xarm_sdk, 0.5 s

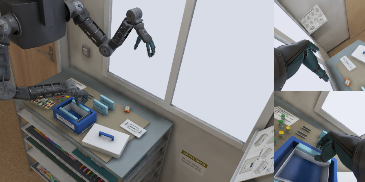R 295 62 127, -4 0 -100, 0 100 0, 28, tips 15 24 125, 24 67 126, 7 67 125, -10 42 58. L 546 342 525, 0 0 -100, -100 0 0, 96, tips 15 12 123, 21 -106 124, 4 -106 125, -13 -107 122. Base. Camera 1332 -798 1270, -45 66 -60, 77 63 11
right.set_servo_cartesian([295.5, 61.5, 127.4, -179.9, -2.5, 180.0])
right.set_gripper_position(249)
right.move_thumb(14.9, 24.1, 124.7)
right.move_index(24.4, 67.4, 126.2)
right.move_middle(6.6, 67.1, 125.3)
right.move_ring(-10.1, 42.2, 57.8)
left.set_servo_cartesian([546.0, 342.3, 525.4, 180.0, 0.0, -90.0])
left.set_gripper_position(850)
left.move_thumb(15.0, 12.0, 123.1)
left.move_index(21.1, -105.7, 124.2)
left.move_middle(4.0, -106.2, 125.3)
left.move_ring(-12.6, -106.9, 121.5)
base.move(0.0, 0.0, 0.0)

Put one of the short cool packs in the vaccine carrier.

right.set_servo_cartesian([336.4, 138.1, 136.0, -180.0, -1.2, 181.5])
right.set_gripper_position(257)
right.move_thumb(15.0, 23.7, 124.6)
right.move_index(23.5, 68.9, 125.2)
right.move_middle(6.5, 69.4, 125.2)
right.move_ring(-10.1, 40.4, 65.3)
left.set_servo_cartesian([546.2, 342.2, 525.5, 180.0, 0.0, -90.0])
base.move(-0.3, 0.0, 0.0)
